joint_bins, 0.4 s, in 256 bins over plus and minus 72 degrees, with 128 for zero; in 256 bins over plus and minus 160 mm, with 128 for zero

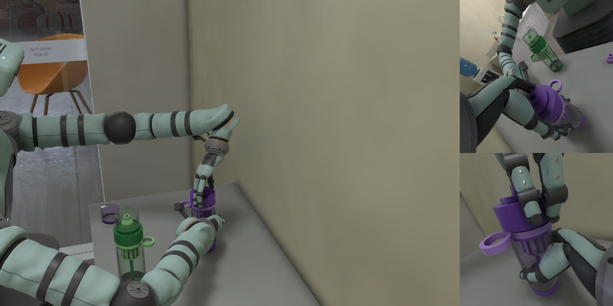R joints 67 43 -64 89 -109 24 -127, 571 28 877, -19 81 -55, 97 23 0, 50, tips 13 9 104, 21 70 105, 4 74 105. L joints 95 20 -48 36 150 -128 -43, 578 19 974, 0 1 -100, 61 79 0, 81, tips 13 9 103, 17 -90 104, 3 -89 105. Torso joints 196. Base. Camera 302 -1028 1606, 28 86 -43, 95 -31 1

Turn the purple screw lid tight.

128 128 128 128 128 128 128 113 128 128 128 128 128 128 128 128 128 110 155 126 192 80 193 188 255 128 127 129 128 128 128 128 129 128 128 128 128 128
